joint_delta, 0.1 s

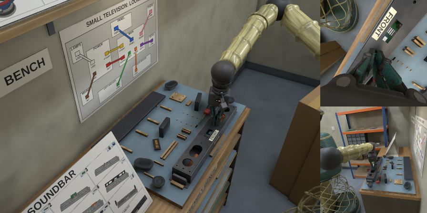R joints 118 57 60 128 99 76 -21, 577 -226 88, 0 0 -100, 100 -5 0, 8. Torso joints 570. Base. Camera 631 727 897, 15 -77 -62, -98 -18 -1

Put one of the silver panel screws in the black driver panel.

R506497492503506499757492 B500500500
